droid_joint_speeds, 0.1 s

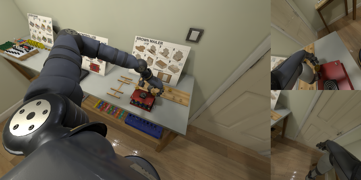R joints -8 65 54 127 79 -105 16, 358 -452 331, 0 0 -100, 100 0 0, 96, tips 15 -12 123, 21 106 124, 4 106 125, -13 107 122, -28 104 102. L joints 97 56 -122 105 101 -30 -21, 503 205 92, -2 3 -100, -50 86 3, 30, tips 15 -24 124, 24 -70 125, 6 -69 125, -10 -40 66, -21 -39 59. Torso joints 735. Base. Head 38 50. Camera 110 47 621, 50 40 -77, 62 -78 0

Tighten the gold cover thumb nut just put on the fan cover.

[-0.09, -0.20, -0.02, 0.10, -0.15, 0.05, -0.08, 0.00, 0.000, 0.000, 0.000, 0.000, 0.000, 0.000, 0.000, 0.000, 0.000, 0.000, 0.000, 0.000, 0.000, 0.000, 0.000, -0.50, 0.13, 0.43, 0.26, -2.08, -0.19, 2.51, 0.68, 0.000, 0.000, 0.000, 0.000, 0.000, 0.000, 0.000, 0.000, 0.000, 0.000, 0.000, 0.000, 0.000, 0.000, 0.000, 0.069, 0.000, 0.000, 0.00, 0.00, 0.00]
